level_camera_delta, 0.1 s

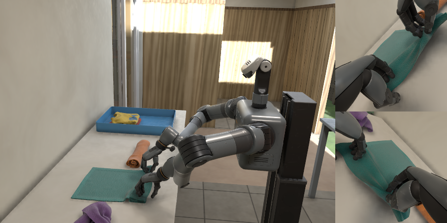R -68 761 1362, 2 100 -1, -98 2 -20, 1, tips 18 44 121, 25 62 125, 6 61 125, -13 54 121. L -72 785 1195, -15 99 1, 93 15 -34, 36, tips 16 -20 123, 26 -73 124, 6 -73 124, -15 -73 121. Base. Camera 1605, 1 30 95, 100 -3 0

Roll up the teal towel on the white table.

R499501500500500500499t503524487i498478491m500489495r500500500 L497504499500500502488t501487498i500506499m500502499r500504500 B500500500
